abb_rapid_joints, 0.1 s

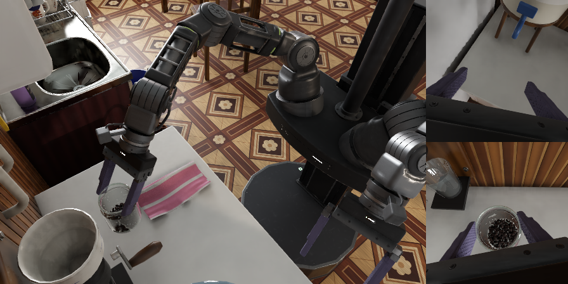R joints 21 56 61 71 99 -58 27, 757 -97 1017, 58 14 -80, 26 -96 3, 76. L joints -26 -18 -25 135 116 -35 53, 480 311 1040, 61 15 -78, 24 -97 0, 110. Torso joints 537. Camera 785 322 1659, -38 -51 -77, -80 60 0
T_ROB_R: MoveAbsJ [21.1,56.1,60.9,71.1,99.1,-57.6,27.1], vmax, fine, tool0;
T_ROB_R: g_MoveTo 75.7;
T_ROB_L: MoveAbsJ [-26.4,-18.4,-25.3,135.5,115.6,-35.3,53.1], vmax, fine, tool0;
T_ROB_L: g_MoveTo 110.0;
Set_torso [536.9];

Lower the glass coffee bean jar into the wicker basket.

T_ROB_R: MoveAbsJ [27.2,48.6,62.4,80.9,99.0,-58.5,33.9], vmax, fine, tool0;
T_ROB_R: g_MoveTo 65.7;
T_ROB_L: MoveAbsJ [-26.4,-18.4,-25.2,135.5,115.4,-35.2,53.3], vmax, fine, tool0;
